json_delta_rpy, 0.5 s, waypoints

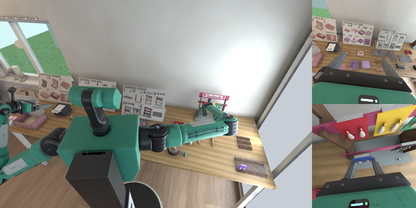R 594 -688 96, 52 -13 -85, -26 -96 -2, 47. L 337 453 488, 80 -29 -53, -34 -94 0, 110. Base. Camera -413 -236 1096, 76 -2 -65, -3 -100 -2

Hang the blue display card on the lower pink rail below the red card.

{"right": {"position": {"x": 15.3, "y": -5.6, "z": -1.0}, "rotation": {"roll": 0.1, "pitch": 0.0, "yaw": 0.0}, "grip": 0.41}, "left": {"position": {"x": 0.1, "y": -0.1, "z": 0.0}}, "base": {"forward": -0.1, "left": -0.1, "turn_left": 0.0}}
